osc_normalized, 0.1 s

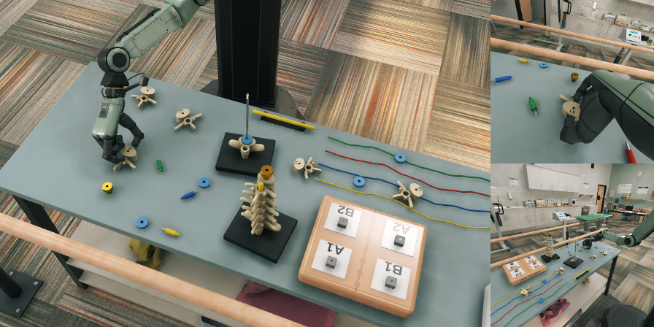R 699 -197 15, 18 38 -91, 93 -36 3, 26, tips 22 25 129, 22 88 130, 8 52 89, -14 48 79. Base. Camera 1452 271 1097, -58 -10 -81, -18 98 1

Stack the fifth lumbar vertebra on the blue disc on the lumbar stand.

[0.000, 0.000, 0.000, 0.000, 0.000, 0.000, 0.68, 0.000, 0.000, 0.000, 0.000, -0.006, 0.000, 0.000, 0.000, 0.000, 0.000, 0.000, 0.000, 0.000, 0.000, 0.000]
